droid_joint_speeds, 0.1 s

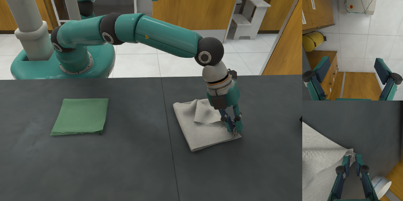R joints 31 49 35 -22 53 93, 636 -633 910, 42 -33 -84, 71 -45 54, 13. L joints -44 37 60 -14 97 43, 436 -53 1090, 0 0 -100, 0 100 0, 96. Torso joints 449. Camera 368 -983 1350, 5 73 -69, 100 -5 2

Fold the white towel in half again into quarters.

[0.02, 0.02, 0.01, -0.01, -0.33, 0.03, 0.84, 0.00, -0.02, 0.02, 0.00, -0.01, 0.00, 0.00, 0.000]
